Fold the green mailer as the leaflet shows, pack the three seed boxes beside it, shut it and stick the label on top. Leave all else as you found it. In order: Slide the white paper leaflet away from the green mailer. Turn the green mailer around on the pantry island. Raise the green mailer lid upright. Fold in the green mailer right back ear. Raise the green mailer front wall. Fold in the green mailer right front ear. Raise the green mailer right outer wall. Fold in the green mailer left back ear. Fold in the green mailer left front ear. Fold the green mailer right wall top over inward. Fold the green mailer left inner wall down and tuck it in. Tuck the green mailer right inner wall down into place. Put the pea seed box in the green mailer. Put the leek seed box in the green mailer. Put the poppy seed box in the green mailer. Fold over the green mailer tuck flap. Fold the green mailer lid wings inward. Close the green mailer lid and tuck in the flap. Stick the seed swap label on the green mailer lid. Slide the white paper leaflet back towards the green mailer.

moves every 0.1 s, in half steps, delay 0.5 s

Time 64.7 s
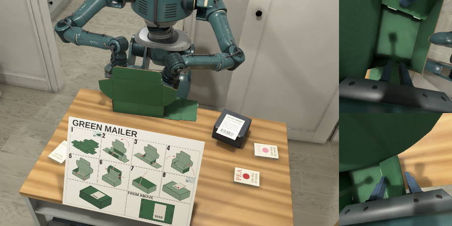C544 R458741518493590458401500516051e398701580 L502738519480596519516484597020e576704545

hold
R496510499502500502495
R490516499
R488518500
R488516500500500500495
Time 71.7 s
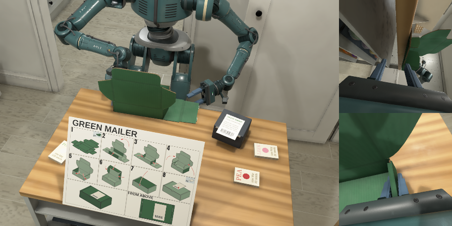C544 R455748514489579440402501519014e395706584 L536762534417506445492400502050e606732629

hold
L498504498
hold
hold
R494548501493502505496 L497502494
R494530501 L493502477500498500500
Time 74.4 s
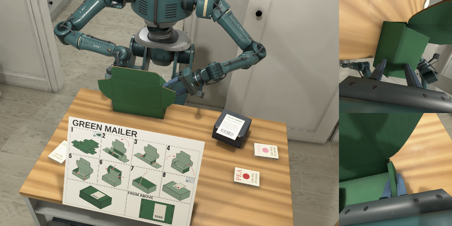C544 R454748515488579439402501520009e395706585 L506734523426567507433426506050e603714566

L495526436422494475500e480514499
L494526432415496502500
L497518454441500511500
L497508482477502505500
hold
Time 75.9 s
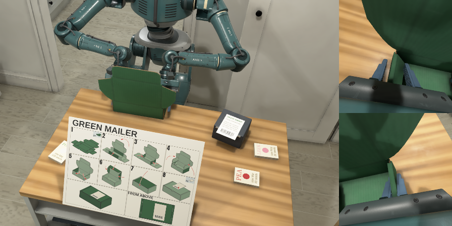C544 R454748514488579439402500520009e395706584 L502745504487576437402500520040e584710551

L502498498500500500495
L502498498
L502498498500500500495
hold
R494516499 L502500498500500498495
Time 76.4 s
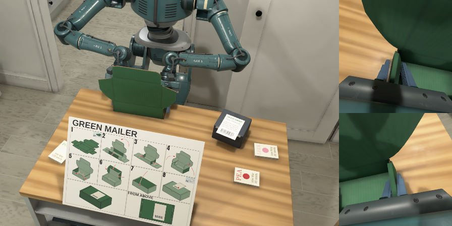C544 R454748514488578439402500519009e395706585 L503746504487576437402499520031e585711551

hold
L500502498500500498495
L500500498
L500500498500500498495
L500498498
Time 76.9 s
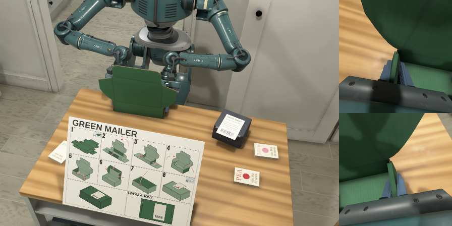C544 R454748514489578439402501519009e395706585 L503745504486577437402499520020e585710551

L498498498500500498495
hold
L498500500500500498495
hold
L496500501500500500496
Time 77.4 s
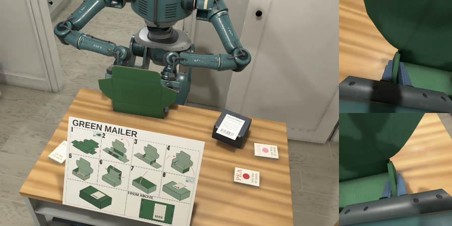C544 R454748514489578439402501519009e395706585 L503745504486577437402499520016e585710551

L496502501
L494516501
L494536501
L494544503
L495550505
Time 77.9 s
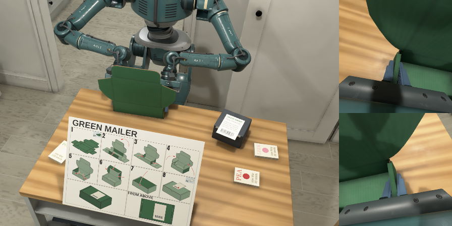C544 R454748514489578439402501519009e395706585 L504745504487577437402499520010e585710551

L497546505
L497546505
L497544505
hold
hold
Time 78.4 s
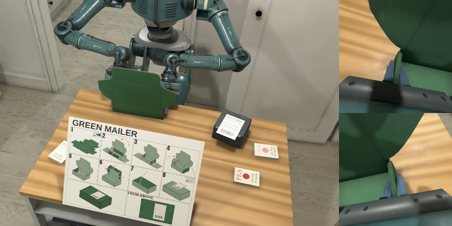C544 R454748515488580441402500520009e395706584 L504748504486576436402499520010e585712552

L496544503500500500504
L496546503
L496548503
L496548501
hold
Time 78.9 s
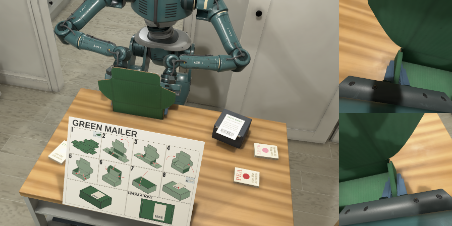C544 R454748515488580441402500520009e396706584 L504748504487577437402499520010e585712552

hold
hold
R497510496 L498522498492498497497e498506500
R495506495 L495502497492498497497e495498495
R481506481492500503500 L479498483490498499497
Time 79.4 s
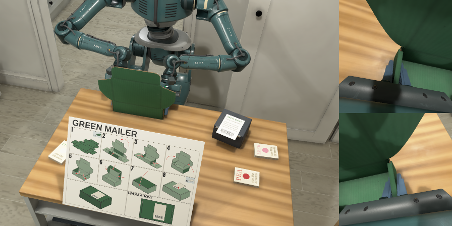C544 R454748515488579440402500520009e396706584 L503749504485579440402498521014e585712552

R463506467 L461500465
R456508462 L454502460492500501497
R456510460 L453504458
R456512460 L453504458
R456512460 L453506458
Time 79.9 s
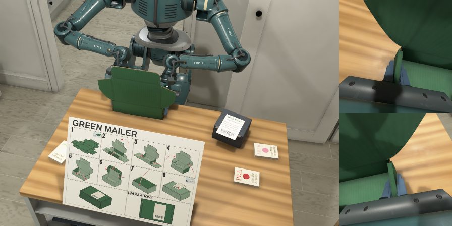C544 R453748513487578439402500520009e395706585 L502749503487579440402500520010e583711550

R456512460e492490503 L453506458
R460512463496502503500 L458506462
R474512477 L472506476
R489512492
hold
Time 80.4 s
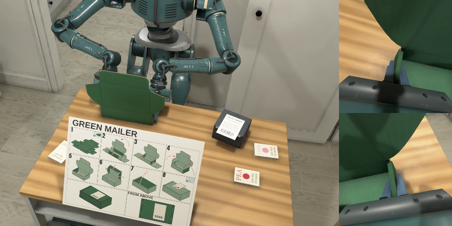C544 R441747503487578439402500520009e392703586 L491748493487578439402500521009e571711546

hold
R501478510508500499535 L502466516510500499535
R503444524522500497500 L511426535524500497500e503458481
R495422533530502496500 L533404544533498493500e511444478
R488424544534498495500 L557414546537498493500
R479436562534488495500 L582436551527500494500
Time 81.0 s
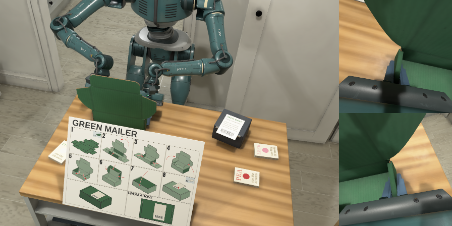C544 R436747499487578439402500521009e391702586 L486748488487578439402500521009e565710545

R473448581534478497500 L606458559516500496500
R460460599531470502500 L634478561
R439468606529464504500 L665492551504490485500
R497502496500498498500 L499504496500500498500
hold
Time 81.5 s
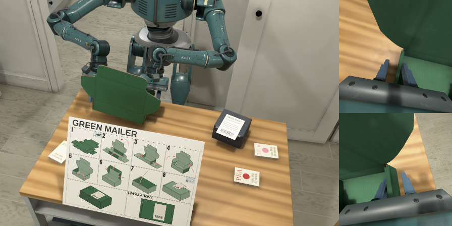C544 R436731507492591458402500518044e388691585 L494729498490591461402498521045e571700542

L508500501499502494507
L510500499499500494500
R494504501501498496500
R494502501502500498497 L506502497499498496497
hold
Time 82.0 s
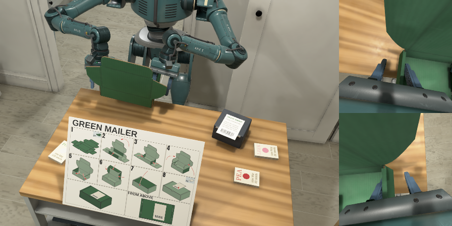C544 R440726516495595468400497507044e388689584 L498723508480592466404488526044e578701544

R494502501500500500500
R494502499500500500497 L509502495500498498497
hold
R492502501500500500497 L510502497499500496497
hold
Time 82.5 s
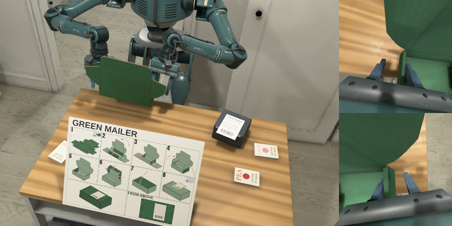C544 R440726517498595468400500506043e388689585 L498723509481592466404490527051e577700544

L510502497499498496500
hold
R490502499500500498497 L512502496499498496497
hold
hold
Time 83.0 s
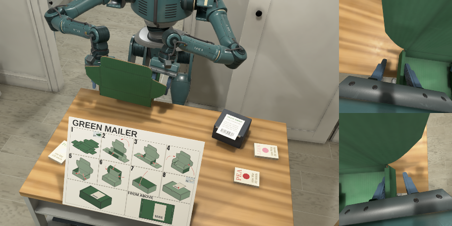C544 R440726517498595468400499505039e388689585 L498722509480592466404490527048e577700544

R488500502
hold
hold
hold
hold
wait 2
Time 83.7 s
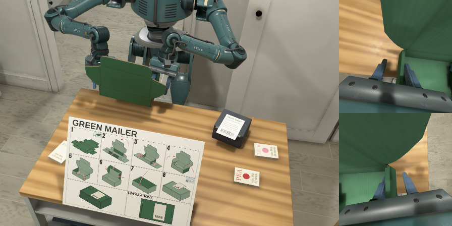C544 R440726517498595468400500505038e388689585 L498722509480592466404489527046e577700544

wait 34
R490500499500502502500 L509502495499496496500
R492500499501504504500 L507502495
R494502501501506504497 L502502498499494496497
R498502502499508504500 L498500498502492498500
R500502502499508506497 L494500499502494498497
R502502500499508508500 L490498501500494500500
R504502499499508506497 L488498504500494500497
R506500501501508506500 L488500502500496500500
R504500501501506506497 L490500501500496500497
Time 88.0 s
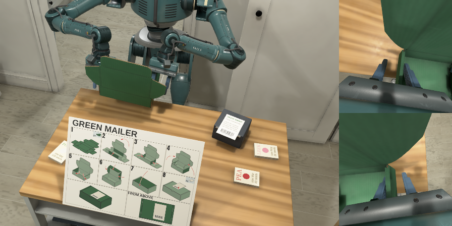C544 R440726517493595468401496510035e389689584 L497723509482592466403490523043e575701543

R504500499501504504500 L494500501
R502500500500502502497 L498498500500498502497
R500500500
R500500500500500500497 L500500500500500500497
hold
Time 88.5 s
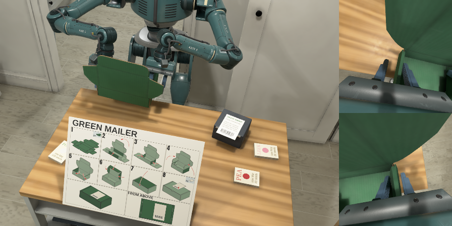C544 R441726517485594469402490517027e392689581 L494722509484592465402490519035e572701542

R500500500500500500497 L500500500500500500497
hold
R500500502500500500497 L500500502500500500497
L501498504
R498500502500500498497 L501498504500500500497
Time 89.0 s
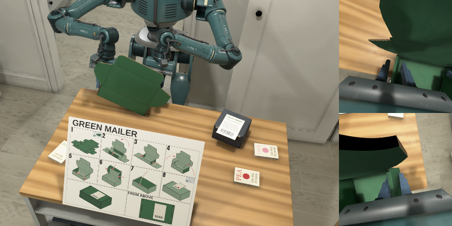C544 R441726517484594469402489518021e393689580 L494722509484592465402490518029e572701542

hold
R500498502500500500497 L500500500500500500497
hold
R502500500500500500497 L502500500500500500497
L500500500
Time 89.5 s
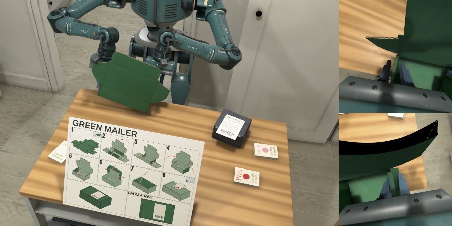C544 R441726517484594469402489518014e392689580 L494722510484592465402489518020e572701542

R500500500500500500497 L500500500500500500497
hold
L500500500500500500497
hold
L500500500500500500497
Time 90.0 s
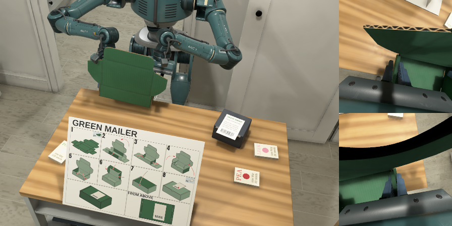C544 R441726517484594469402489518009e392689580 L494722510484592465402489518014e572701542

hold
L500500500500500500540
R499502496500500498500 L508490503500500500540
R497504490499500496500 L519474507500500498540
R493512481499500494500 L536474511499500496534e534470499
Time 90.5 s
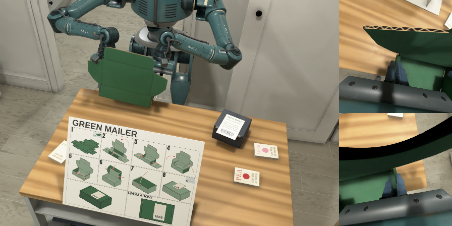C544 R441726518484594469402489518008e392689580 L494722510484592465402489518000e572701542

R490522471499502492500 L553490515501502496500e555466506
R489532463499502490500 L563500515501502496500e561480515
R488538457498502488500 L563504517501500494500
R487542453498502488500 L563506517501500494500
R489542455497502490500 L563506517501502494500
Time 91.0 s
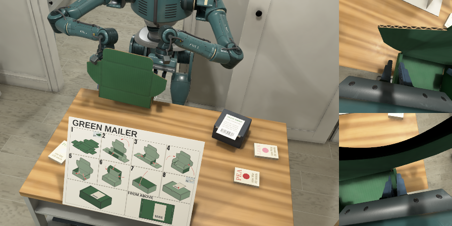C544 R441728515486594469402491518008e392689581 L498718511485592465402491518028e575697542

R492538461 L565506517501502492500
R493532467 L563504517501500492500
R495526477 L561504515501500494500
R496520486 L563506515501502494500
R499514492 L546504513
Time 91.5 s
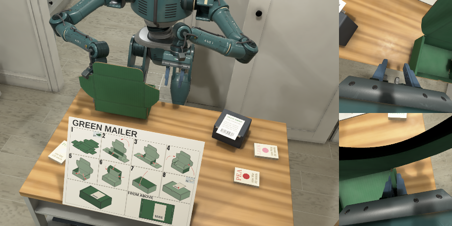C544 R437738504494595468402501520008e394694580 L516719515489593465402496519044e591695548

R502512498 L519500505
R500510500
Re496496501
L500500500
hold
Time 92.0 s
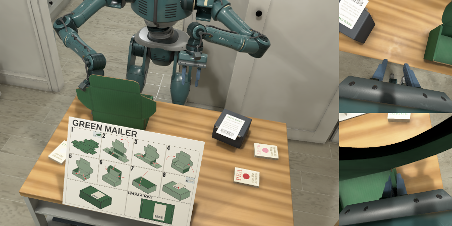C544 R436745498495594467402501520008e398697578 L532720519494594466402501520044e605693556

R500508500500500500528
hold
hold
R498500502498500500500 L500500500500500498500
hold
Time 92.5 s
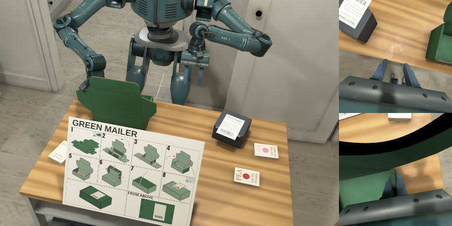C544 R436745498495595468402501520008e398696578 L532720520494594466402501520044e605693556

hold
hold
hold
R498498498486500502500
R497498496475500506500
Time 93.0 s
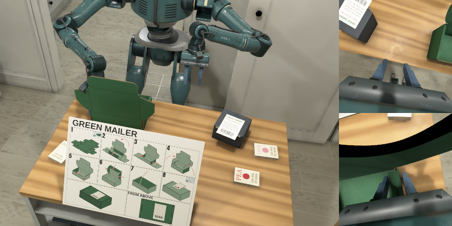C544 R436746498495594468402501520036e398696578 L532720520495594466402502520044e604693556

R496498499469500509500
R498498498469500509500
R498500498469500507497
R498500500473500506509
R498500500482500505500
hold
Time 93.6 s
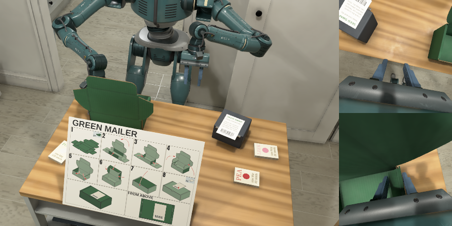C544 R436746497492590456402501520037e394698582 L532720519495594466402502520044e604693556

hold
R500500500
hold
hold
R494498501500502500495
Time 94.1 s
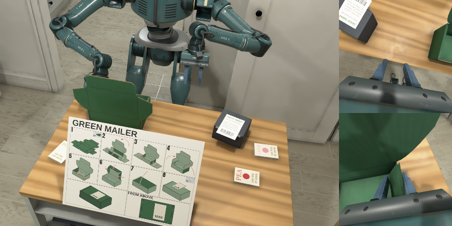C544 R435745497487577437402500520036e391701587 L532720519495594466402502520044e604693556

R490498501500504500500
R492500501500504500495
R496500501
R498498500500500500495
hold
R500498500500500502495
R500498500
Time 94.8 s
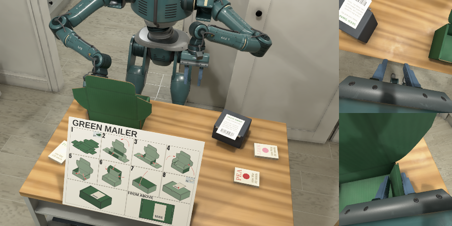C544 R434745498486577437402501522028e390701587 L532720519495594466402502520044e604693556

R502498500500500500495
hold
R500498500500500500496
R500500500
R500500500500500500497
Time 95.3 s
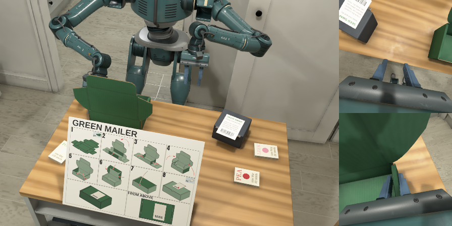C544 R433745498486577437402500522018e390701587 L532720519495594466402502520044e604693556

R502506498
R504514497500498500500
R502522500
R500530500
R500540500
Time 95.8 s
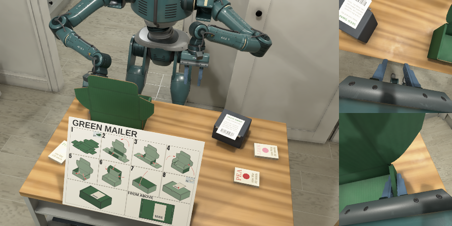C544 R434745498486577437403500522009e390701587 L532720519495594466402502520044e604693556

R500550502
R500556502
R500560502
hold
R500556502506500499508
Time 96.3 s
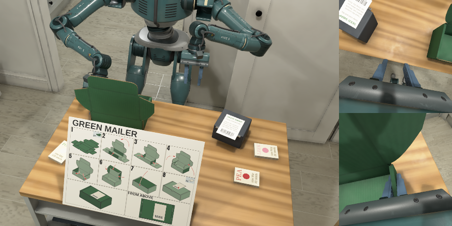C544 R434745497486576436402501522009e391702587 L532720520495594466402502520044e604693556

hold
hold
hold
hold
R500544498498500500510
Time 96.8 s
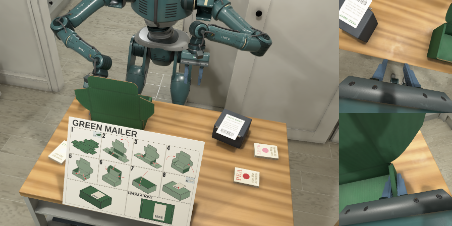C544 R434746497486575435402500522009e391703587 L532720520495594466402502520044e604693556

R500546498498500500504e503510504
R498544498
R498544498
R498546498
hold
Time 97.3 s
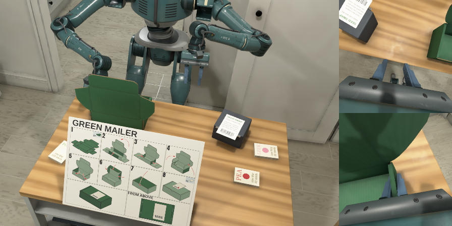C544 R434748497487578438402501521018e391703587 L532720520495594466402502520044e604693556

hold
hold
R495542497495502505530
R495536497
R495522497
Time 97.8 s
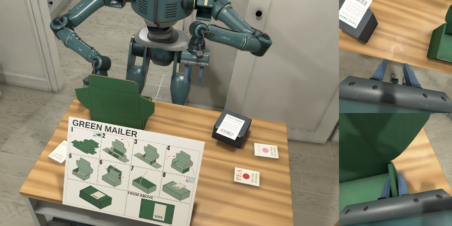C544 R434748497488578439402502521014e391702586 L532720520495594466402502520044e604693556

R497506496
R497490496
R497478496
R497482496
R500492498
hold
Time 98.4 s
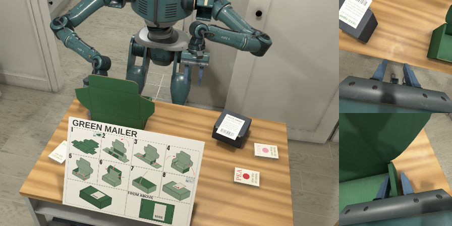C544 R434748498488579440402501521037e391701586 L532720520495594466402502520044e604693556

hold
R507462521516500496518
R511426545535498493500
R497414563543492492500
R479422578546486493500e473444510
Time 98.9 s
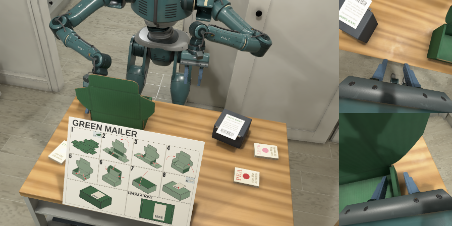C544 R434745497486577438402500522044e391701586 L532720519495594466402502520044e604693556

R472440599540472496500e460456532
R477458619534456499500e451468552
R480470628532450499500
R483474622530452500500
R491484576520470499500
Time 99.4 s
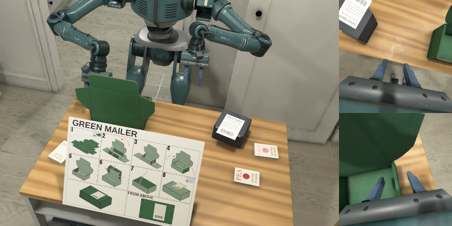C544 R434730508492590457402500518062e387690586 L532720519495594466402502520044e604693556

R496496529
hold
hold
R500500500 B500500499
B504504491
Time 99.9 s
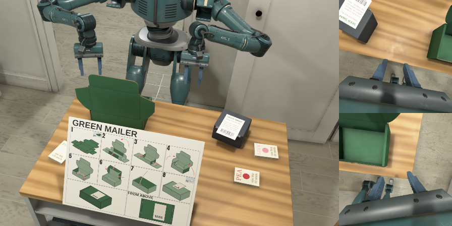C544 R429720538503599484402500479062e376684599 L532720520495594466402502520044e604693556

B511511477
B519519461
B526525448
B530528439
B532529436
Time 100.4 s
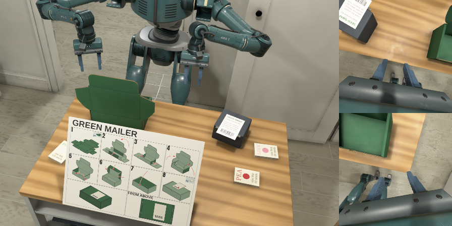C544 R428720540504599486402500478062e376684600 L531720519495594466402502521044e604693554

B531529438
B527526445
B521520456
B514514470
B507506486
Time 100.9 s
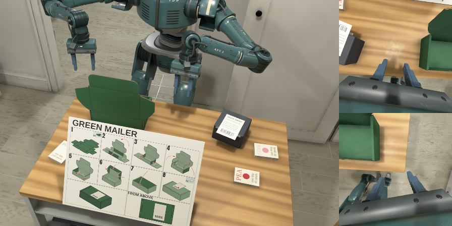C544 R419720539501599486400500498062e381684609 L517720498488594468408502540044e595693519

hold
hold
hold
hold
hold
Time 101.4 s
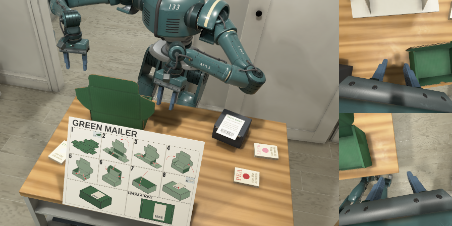C544 R413720540499599486401501513062e385684614 L503720485483594470415502553044e584693495

hold
L542508470505518491540
L584516437509538480540
L604518424511546478540
L600518427511546478532
L598518427511546476500
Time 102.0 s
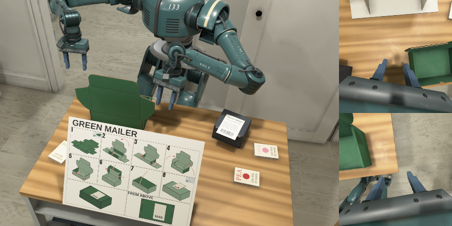C544 R413720540499599486401500512062e384684614 L503720486483594470415502553044e584693495

L598518425509546476500
L600518427509544476500
L600518427511544476500
L600518425511546478500
L598518427509546478500
